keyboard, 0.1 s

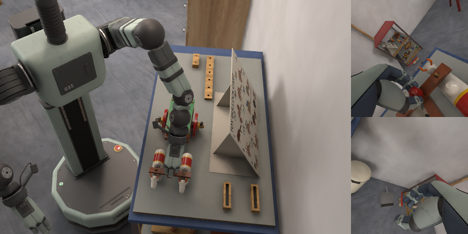R -371 986 377, 5 100 -6, 70 -8 -71, 24, tips 13 21 105, 20 57 105, 6 58 105, -8 34 55. L -2 1054 605, -2 100 -1, 15 1 99, 15, tips 13 -24 105, 20 -51 106, 5 -52 105, -8 -35 50. Base. Camera 1171, 1 78 62, 100 -2 0

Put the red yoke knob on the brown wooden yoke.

L> thumb 0 1 0
